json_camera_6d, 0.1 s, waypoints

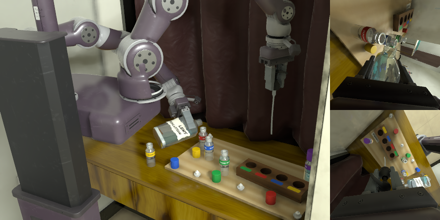R 340 -80 1143, 5 91 42, -89 23 -39, 30. L 92 78 1382, 31 82 -47, 13 -53 -84, 56. Base. Camera 770, -6 -91 -42
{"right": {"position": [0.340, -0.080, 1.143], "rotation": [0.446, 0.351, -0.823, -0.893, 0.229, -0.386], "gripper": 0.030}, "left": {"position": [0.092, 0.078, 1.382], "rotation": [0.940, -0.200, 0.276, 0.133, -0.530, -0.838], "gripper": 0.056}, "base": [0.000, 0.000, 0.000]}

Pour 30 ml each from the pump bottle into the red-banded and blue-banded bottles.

{"right": {"position": [0.340, -0.080, 1.143], "rotation": [0.451, 0.350, -0.821, -0.891, 0.230, -0.391], "gripper": 0.023}, "left": {"position": [0.093, 0.079, 1.383], "rotation": [0.938, -0.199, 0.283, 0.140, -0.530, -0.836], "gripper": 0.046}, "base": [0.000, 0.000, 0.000]}
